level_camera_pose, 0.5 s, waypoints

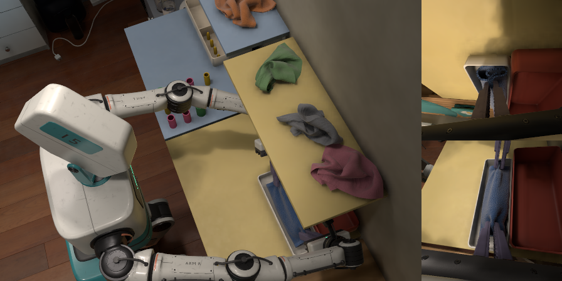R 179 1462 417, -35 83 44, 92 20 34, 9. L 108 1460 604, 7 76 -64, 92 20 34, 9. Base. Camera 1515, -8 88 47, 100 9 0
R545866354465583544592520534009 L527865401507576436592520534009 B500500500

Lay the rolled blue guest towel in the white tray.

R545866354465583544592520534024 L527865401507576436592521535024
